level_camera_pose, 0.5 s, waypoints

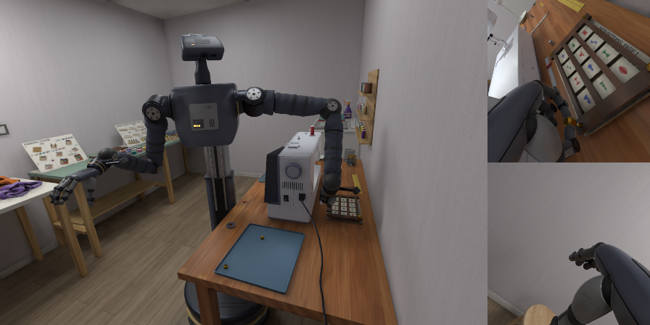R -607 340 738, -13 85 -51, -21 -53 -82, 96, tips 15 -12 123, 21 106 124, 4 106 125, -13 107 122, -28 104 102. L 370 594 1016, -13 99 5, -37 0 -93, 3, tips 18 -34 106, 20 -59 107, 6 -45 63, -10 -43 56, -22 -42 51. Base. Camera 644, -2 30 95, 100 7 0
R348585435487585449479447418096t500500500i500500500m500500500r500500500l500500500 L592648504487599505463500407003t500500500i500500500m500500500r500500500l500500500 B500500500

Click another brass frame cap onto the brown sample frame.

L593652504487599505463500407000t503485492i502515490m500500501r500501500l501501501
